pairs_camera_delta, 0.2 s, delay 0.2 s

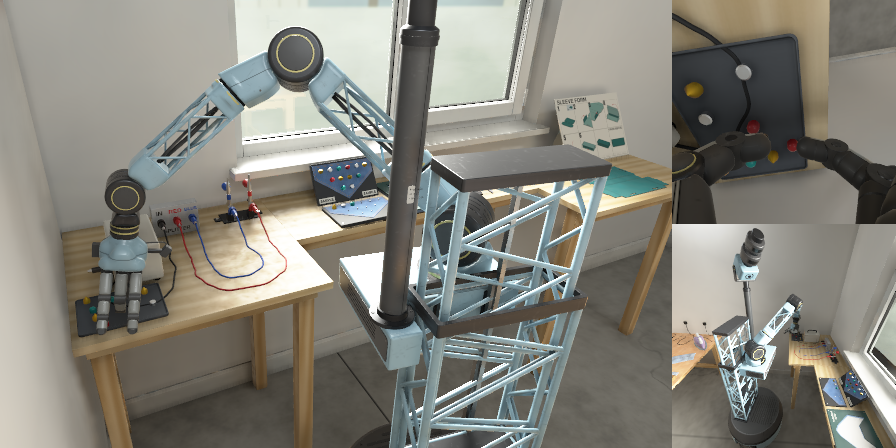R -500 185 1194, -17 92 35, 28 39 -88, 25, tips 0 -25 158, 30 124 157, 0 23 160, -30 122 160. Base. Camera 773, 3 -89 -46

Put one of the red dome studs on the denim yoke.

position x=-35 y=+24 z=-19 rotation rx=-1.3 ry=+0.0 rz=-2.7 grip=+1 thumb thumb_x=+0 thumb_y=+0 thumb_z=+0 index index_x=+0 index_y=+0 index_z=+0 middle middle_x=+0 middle_y=+0 middle_z=+0 ring ring_x=+0 ring_y=+4 ring_z=-4 | base forward=+0 left=+0 turn_left=+0.0
